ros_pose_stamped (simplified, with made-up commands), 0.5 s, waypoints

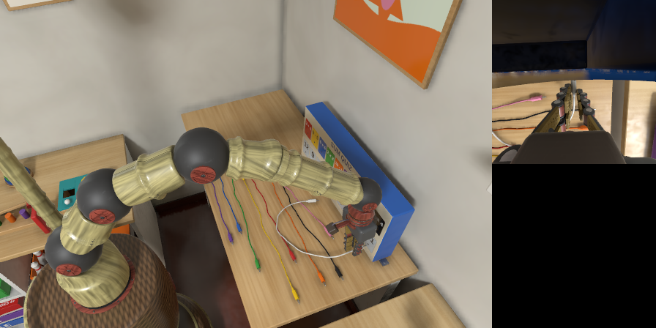R 730 -270 62, 10 -2 -100, -17 -99 0, 11. Camera 242 -584 989, 29 62 -72, 88 -48 -6
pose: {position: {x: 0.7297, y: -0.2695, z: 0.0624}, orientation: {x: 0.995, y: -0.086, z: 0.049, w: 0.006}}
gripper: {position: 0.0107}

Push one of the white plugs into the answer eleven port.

pose: {position: {x: 0.7313, y: -0.2669, z: 0.0614}, orientation: {x: 0.995, y: -0.086, z: 0.049, w: 0.007}}
gripper: {position: 0.0000}
